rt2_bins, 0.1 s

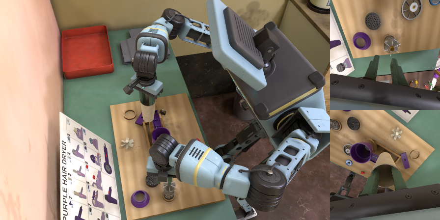R 536 -73 291, 0 -1 -100, 64 -77 1, 30. L 555 206 176, -1 1 -100, -91 42 1, 27. Base. Camera 711 700 1183, -20 -61 -76, -95 30 0

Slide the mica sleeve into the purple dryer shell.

0 124 144 132 128 128 128 179 130 130 125 128 128 132 191 128 128 128
